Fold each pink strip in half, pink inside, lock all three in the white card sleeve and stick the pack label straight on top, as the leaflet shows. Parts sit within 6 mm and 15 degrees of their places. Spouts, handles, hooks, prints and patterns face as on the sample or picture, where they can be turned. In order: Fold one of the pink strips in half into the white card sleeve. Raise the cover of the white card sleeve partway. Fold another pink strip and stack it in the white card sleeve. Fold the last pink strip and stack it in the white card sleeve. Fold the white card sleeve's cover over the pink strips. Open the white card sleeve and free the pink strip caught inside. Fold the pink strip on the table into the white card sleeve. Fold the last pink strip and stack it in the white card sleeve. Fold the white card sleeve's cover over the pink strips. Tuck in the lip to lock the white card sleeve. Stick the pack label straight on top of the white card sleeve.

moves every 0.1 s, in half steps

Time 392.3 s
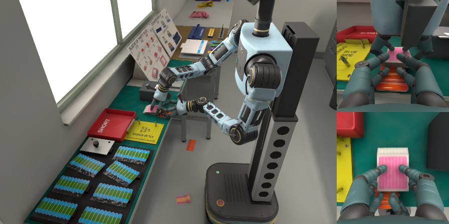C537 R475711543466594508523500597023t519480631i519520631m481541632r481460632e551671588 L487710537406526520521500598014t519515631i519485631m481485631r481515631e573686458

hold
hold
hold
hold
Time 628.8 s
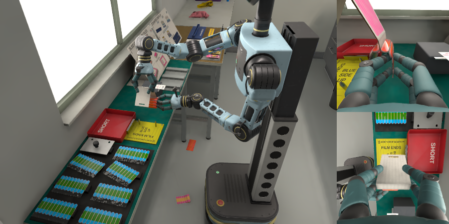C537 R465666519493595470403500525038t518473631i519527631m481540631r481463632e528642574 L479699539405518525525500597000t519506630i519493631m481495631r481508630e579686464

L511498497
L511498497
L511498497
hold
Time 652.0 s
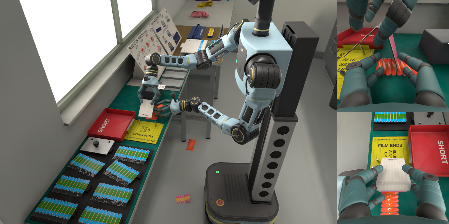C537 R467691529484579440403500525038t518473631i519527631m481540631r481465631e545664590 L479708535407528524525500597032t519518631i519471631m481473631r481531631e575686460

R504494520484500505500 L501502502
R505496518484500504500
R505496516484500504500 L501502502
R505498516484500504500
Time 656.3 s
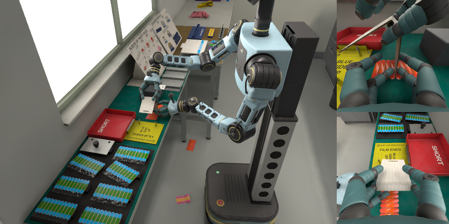C537 R468689534481567428403500525038t518473631i519527631m481540631r481465631e550668594 L476709536407528524525500597032t519518631i519471631m481495629r481518631e572686462

L501504498
L501506498
L500506500
hold
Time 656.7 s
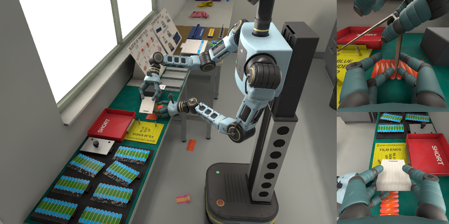C537 R468689534481567428403500525038t518473631i519527631m481540631r481465631e550668594 L476710536407528524525500597032t519518631i519471631m481495629r481518631e572685462

L500502500
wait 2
Lm500503498r500496500
Lm500504498r500497501
Lm500505497
Lm500505497r500496500
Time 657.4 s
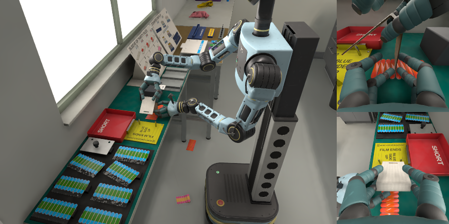C537 R468689534481567428403500525038t518473631i519527631m481539631r481465631e550668594 L476711536407528524525500597032t519518631i519471631m481497628r481517632e572685462

L501502498m500505497r500495499
Lm500505497r500494498
Lm500505497r500494498
hold
Lm500505497r500495498
Lm500506497
hold
L502502499
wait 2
Lm500505497
L502504499
L502506499
Lm500504497
L502506499r500497499
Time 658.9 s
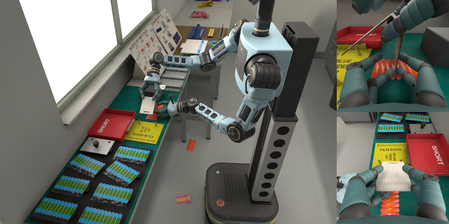C537 R468689534481567428403500525038t518473631i519527631m481539631r481464631e550668594 L475711536407527524525500597032t519518631i519471631m481499627r481516631e571685462

hold
L502506499
Rr500503499
Rr500504499 Lm500505498
Rr500507499 Lr500498499
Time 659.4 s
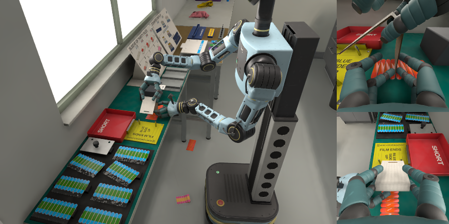C537 R468689534481567428403500525038t518473631i519527631m481537631r481462631e550668594 L475711536407527524525499597032t519518631i519471631m481498627r481516631e571685462

Rr500511499
Rr500512499 Lm500505498
Rr500512499
Lm500504498
Lr500498500
Lm500503498
R500498500
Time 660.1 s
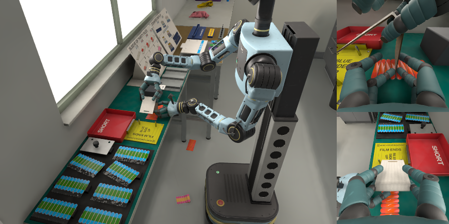C537 R468689534481567428403500525038t518473631i519527631m481537631r481463631e550668594 L475711536407527524525500597032t519518631i519471631m481499627r481517631e571685462

R500496500
Lm500502498
R500494500 Lr500499500
hold
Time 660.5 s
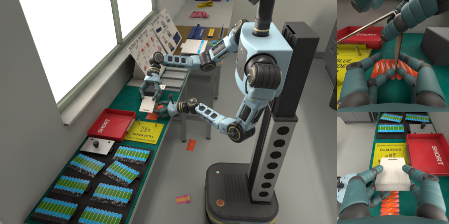C537 R468689534481567428403500525038t518473631i519527631m481537631r481463631e550668594 L475711536407527524525500597032t519518631i519471631m481498627r481516631e572685462

R500494500
R500494500
Lm500503499
hold
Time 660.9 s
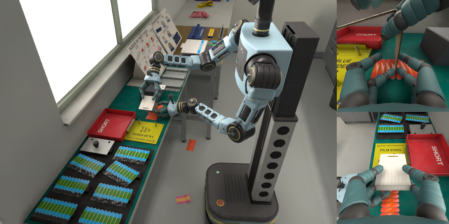C537 R468688534481567428403500525038t518473631i519527631m481537631r481463631e550668594 L475711537407527524525499597032t519518631i519471631m481498626r481516631e572685462

Lm500504499
Lm500504499
hold
Lm500503499
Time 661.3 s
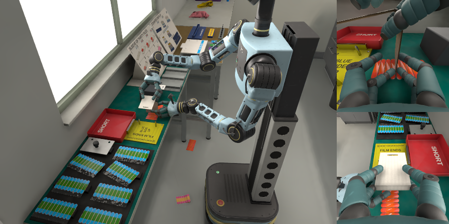C537 R468688534481567428403500525038t518473631i519527631m481537631r481463631e550668594 L475711536407527524525500597032t519518631i519471631m481499627r481517632e572685462

hold
Lm500502499r500499500
R500502500 Lm500502498
R500504500 Lm500501498
R500506500 Lm500500498
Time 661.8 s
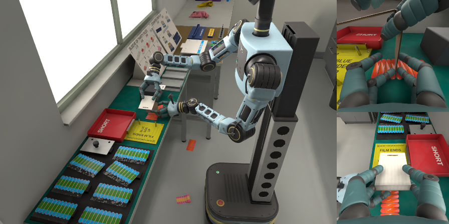C537 R468689534481567428403500525038t518473631i519527631m481537631r481463631e550668594 L475711536407527524525500597032t519518631i519471631m481499627r481517632e572685462

R500508500
Lm500501499
Lm500502500
Lm500503500
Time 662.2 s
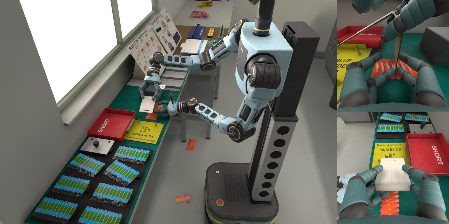C537 R468689534481567428403500525038t518473631i519527631m481537631r481463631e550668594 L475711536407527524525500597032t519518631i519471631m481498626r481517632e571685462

Lm500503500
Lm500503500
Lm500502501r500495498
Lm500500501
Lm500498501
Lm500497501
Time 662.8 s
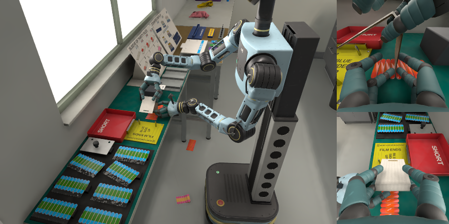C537 R468689534481567428403500525038t518473631i519527631m481537631r481463631e550668594 L476711537407527524525500597032t519518631i519471631m481498628r481516631e571685462

Lm500496500
Lm500496500r500497499
hold
Lm500499500
Lm500501500
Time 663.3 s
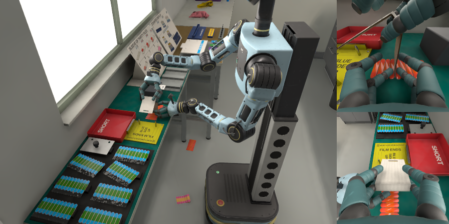C537 R468689534481567428403500525038t518473631i519527631m481537631r481463631e550668594 L475711537407527524525499597032t519518631i519471631m481494628r481515631e571685462

Lm500504499
Lm500503500r500498499
Lm500503500
Lm500503500
Lm500503500
hold
Lm500503499r500498500
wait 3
R502500501
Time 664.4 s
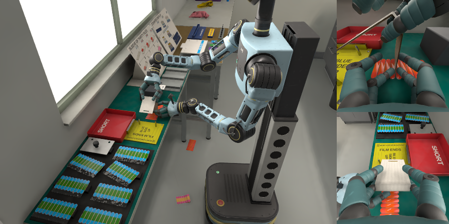C537 R468689534481567428403500525038t518473631i519527631m481537631r481463631e550668594 L476711536407527524525500597032t519518631i519471631m481498629r481516631e571685462

hold
R501498502
hold
R499498502
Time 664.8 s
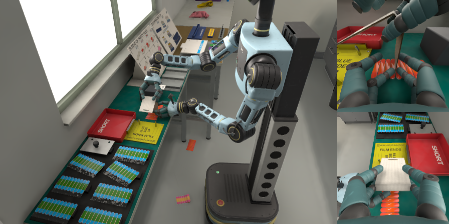C537 R468689534481567428403500525038t518473631i519527631m481537631r481463631e550668594 L476711536407528524525500597032t519518631i519471631m481498629r481516631e572685462

R500496500
hold
R501496502
hold
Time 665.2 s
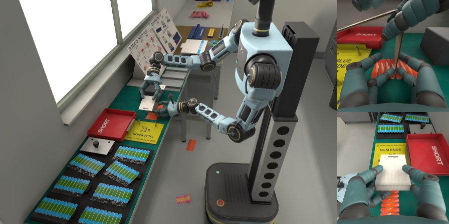C537 R468689534481567428403500525038t518473631i519527631m481537631r481463631e550668594 L476711536407528524525500597032t519518631i519471631m481498629r481516631e572685462

hold
R500498500
hold
hold
R500500500 L501502498
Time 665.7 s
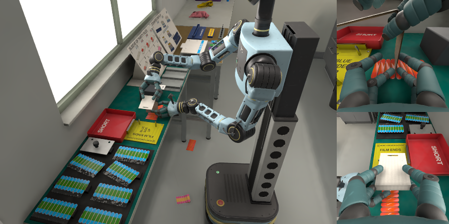C537 R468688535481567428403500525038t518473631i519527631m481537631r481463631e550668594 L476711537407528524525500597032t519518631i519471631m481498628r481516631e572685462

R500502500 L501498498
R501504498 L501496498
R501504498 L502494499
L502494499m500498499
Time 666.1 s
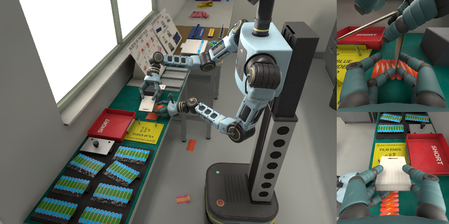C537 R468689535481567428403500525038t518473631i519527631m481538631r481464631e550668594 L475710536407528524525500597032t519518631i519471631m481498628r481516631e572686462

Lm500497499
Rr500503501 Lm500497500
Rr500504501
Rr500505501 Lm500500501
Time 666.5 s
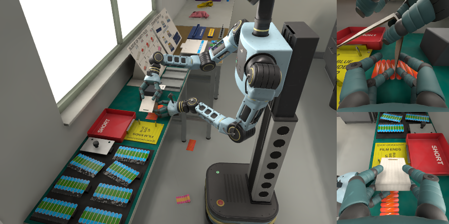C537 R468689535481567428403500525038t518473631i519527631m481537631r481463631e550668594 L476710536407528524525500597032t519518631i519471631m481496628r481515631e572686462

Rr500509501 Lm500501500
Rr500511500
Rr500512499 Li500493500m500494501r500504499
Lm500495501
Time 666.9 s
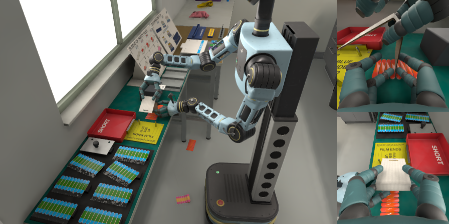C537 R468689535482567428403500525038t518473631i519527631m481538631r481464632e550668594 L476710536407528524525500597034t519518631i519468631m481494628r481516631e572686462

Li500493500m500495501r500504500
Lm500495501r500505500
Lt500500501m500495501r500506501
Lm500495501
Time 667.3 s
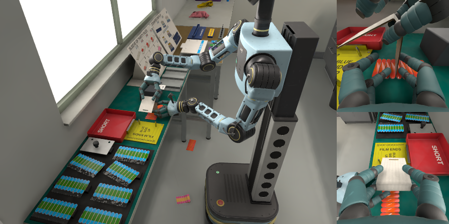C537 R468689535481567428403500525038t518473631i519527631m481539631r481465632e550668594 L476710536407528524525500597039t519519631i519463631m481488630r481521631e572686462

Lt500499501m500494501
Lt500499500m500494501
Lt500499499m500494501r500501500
Lm500494501
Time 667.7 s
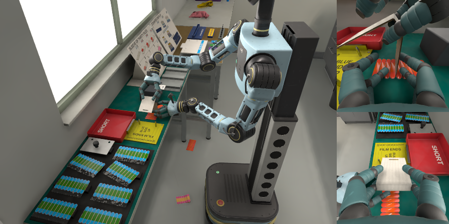C537 R468689535481567428403500525038t518473631i519527631m481539631r481465632e550668594 L476710536407528524525500597039t519518631i519463631m481482631r481524631e572686462

Lt500499498m500495501
Lm500495500
Lt500499498m500496500
Lt500499499
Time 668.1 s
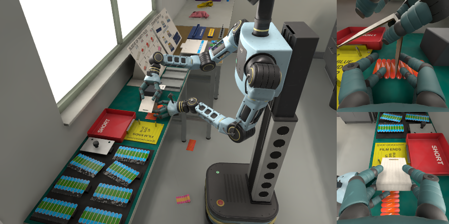C537 R468689535481567428403500525038t518473631i519527631m481539631r481465632e550668594 L475710536407528524525500597039t519518630i519463631m481477631r481524631e572686462

Lt500499501
Lt500499502
Lt500498502
Lt500498502
Lt500499501
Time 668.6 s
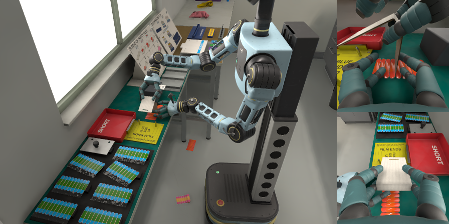C537 R468689535481567428403500525038t518473631i519527631m481539631r481465632e550668594 L476710536407528524525500597038t519517632i519463631m481476631r481524631e572686462

hold
Lt500501498
Lt500504498
Lt500504498
Lt500502499
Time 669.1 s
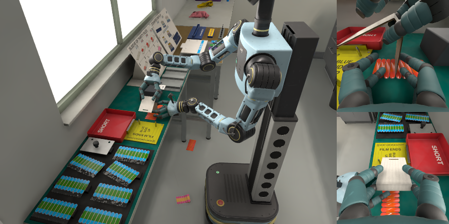C537 R468689535481567428403500525038t518473631i519527631m481539631r481465632e550668594 L475710536407528524525500597041t519521631i519463631m481476631r481524631e572686462

Lt500499500
Lt500498501
Lt500498501
hold
Lt500499500
hold
L501498502
L500498506
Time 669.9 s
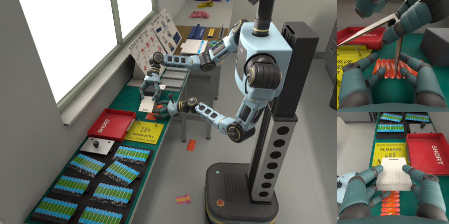C537 R468689535481567428403500525038t518473631i519527631m481539631r481465632e550668594 L475710537407528524525500597039t519519631i519463631m481476631r481524631e572686462

L501498509
L501500509
L503502505
L501504502
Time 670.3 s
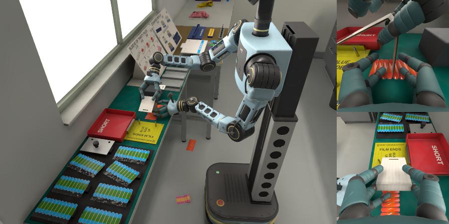C537 R468689535481567428403500525038t518473631i519527631m481539631r481465632e550668594 L475710538407528524525500597039t519518631i519463631m481476631r481524631e571685463

L502506501
L501506498
L501506498
L501506498
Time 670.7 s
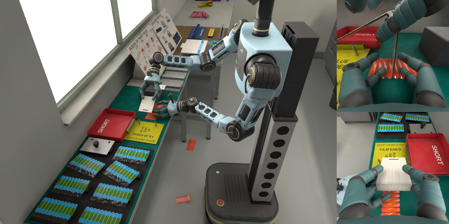C537 R468689535481567428403500525038t518473631i519527631m481539631r481465632e550668594 L475711538407528524525500597039t519518631i519463631m481476631r481524631e571685464

hold
R501500498 Lm500499500
Lr500500499
hold
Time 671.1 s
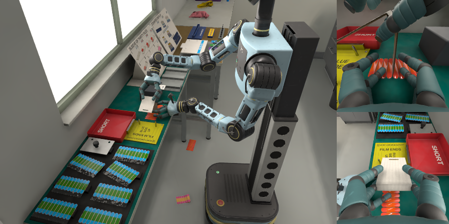C537 R468689535481567428403500525038t518473631i519527631m481539631r481465632e550668594 L475711538407528524525500597039t519518631i519463631m481476631r481524631e571685464

Lm500498500
Lm500498501
L502504499
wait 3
R501496498 Lm500501500r500500501
L501506498r500501502
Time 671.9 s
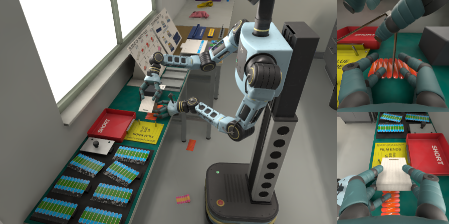C537 R468689535481567428403500525038t518473631i519527631m481539631r481465632e550668594 L475711538407528524525500597039t519518631i519463631m481476631r481524630e571685464

R501494498 Lr500501503
R502494501 Lm500500499
R502494501 Lr500502502
L501508498r500503501
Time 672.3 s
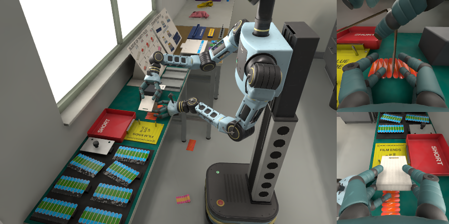C537 R468688535481567428403500525038t518473631i519527631m481539631r481465632e550668594 L476711538407527524525500597039t519518631i519463631m481476631r481523632e571685464

R501496498
hold
hold
Lm500499501r500501498
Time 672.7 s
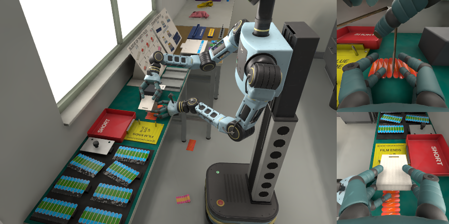C537 R468688534481567428403500525038t518473631i519527631m481540631r481465632e550668594 L476711538407527525525499597039t519518631i519463631m481477630r481523632e571685464

Lm500499502r500503497
Lm500508502r500487498
Lr500486499
Lm500508502
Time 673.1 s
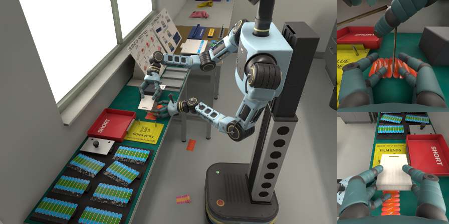C537 R468688534481567428403500525038t518473631i519527631m481540631r481466632e550668594 L476711538407527524525500597039t519518631i519463631m481479632r481517631e571685464

Lm500508502r500492499
Rr500500499 Lm500509500r500493498
Rr500500498 Lm500508500r500492498
Rr500500498 Lm500505500
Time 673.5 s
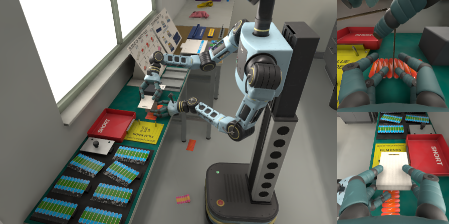C537 R468688534481567428403500525038t518473631i519527631m481539631r481464631e550668594 L475711538407527524525501597039t519518631i519463631m481483634r481511630e571685464

hold
Rr500505499
Rr500508500 Lr500496499
hold
hold
